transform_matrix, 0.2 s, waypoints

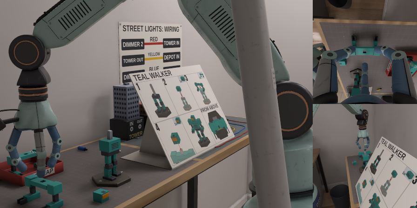R 389 306 91, 1 0 -100, 89 -46 1, 53, tips 0 -34 147, 29 17 147, -30 17 147. Base. Camera -304 788 370, 59 -79 -17, -80 -60 -1
matrix: 0.457 0.889 0.007 0.389 0.889 -0.457 -0.002 0.306 0.001 0.007 -1.000 0.091; gripper: 0.053; thumb: 0.000 -0.034 0.147; index: 0.029 0.017 0.147; middle: -0.030 0.017 0.147
base: 0.000 0.000 0.000

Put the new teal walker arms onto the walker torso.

matrix: 0.457 0.889 0.005 0.389 0.889 -0.457 0.000 0.306 0.003 0.004 -1.000 0.088; index: 0.029 0.018 0.147
